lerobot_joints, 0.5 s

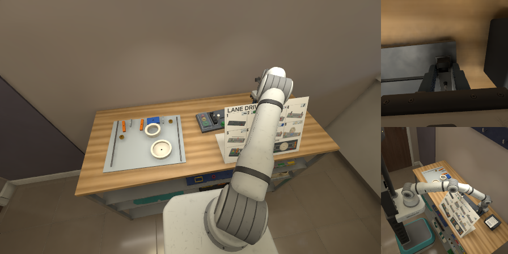R joints 33 69 50 0 60 -39, 671 -395 42, 0 0 -100, 10 -99 0, 30. Torso joints 598. Base. Head -9 52. Camera -1 139 763, 61 -9 -78, -15 -99 0
{"j1.pos": 32.9, "j2.pos": 69.1, "j3.pos": 50.5, "j4.pos": 0.1, "j5.pos": 60.5, "j6.pos": -38.8, "grip.pos": 28, "t1.pos": 598.0, "forward.pos": 0.0, "left.pos": 0.0, "turn_left.pos": 0.0, "pan.pos": -8.7, "tilt.pos": 51.6}

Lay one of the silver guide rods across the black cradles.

{"j1.pos": 31.3, "j2.pos": 61.8, "j3.pos": 56.8, "j4.pos": 0.1, "j5.pos": 61.5, "j6.pos": -37.2, "grip.pos": 28, "t1.pos": 598.0, "forward.pos": 0.2, "left.pos": 0.0, "turn_left.pos": 0.0, "pan.pos": -8.8, "tilt.pos": 51.5}
